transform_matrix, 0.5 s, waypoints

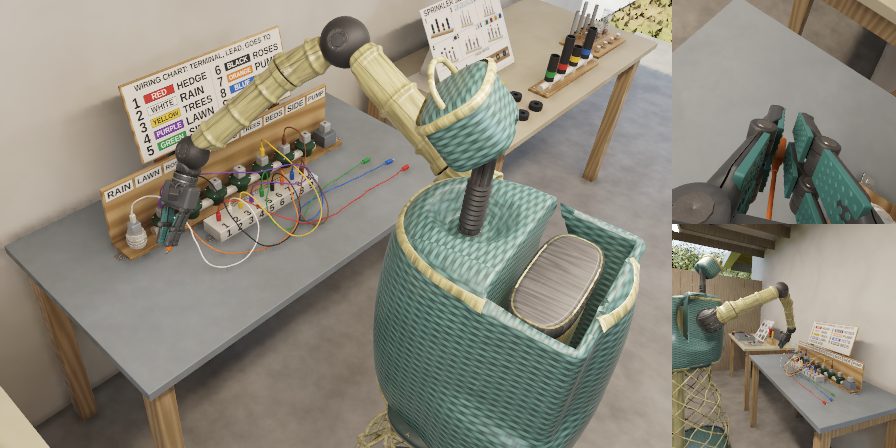R 797 89 156, -9 58 -81, 99 17 1, 12. Base. Camera -266 944 1355, 41 -64 -65, -82 -58 5
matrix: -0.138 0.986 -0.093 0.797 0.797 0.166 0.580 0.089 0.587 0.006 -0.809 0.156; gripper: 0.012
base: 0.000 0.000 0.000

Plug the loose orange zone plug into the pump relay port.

matrix: -0.528 0.844 -0.093 0.810 0.832 0.536 0.141 -0.079 0.169 -0.003 -0.986 0.203; gripper: 0.000
